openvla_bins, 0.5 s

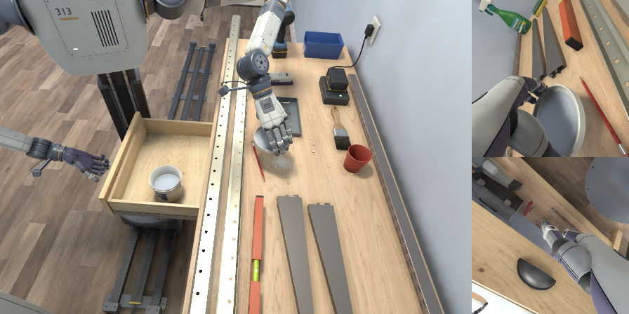R -508 14 1042, 96 -16 -23, 28 61 74, 0, tips 64 95 80, 23 80 105, 5 84 111, -13 78 106, -32 69 91. L 111 -61 861, 27 57 77, -25 -73 63, 96, tips 15 15 121, 21 -111 121, 4 -111 123, -12 -104 122, -28 -103 103. Base. Camera 1602, 4 -63 -78

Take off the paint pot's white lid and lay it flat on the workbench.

128 128 128 128 128 128 0 128 128 128 128 128 128 128 128 128 128 128 128 128 128 128 128 128 128 128 128 128 254 128 128 128 128 128 128 128 128 128 128 128 128 128 128 128 133 126 96
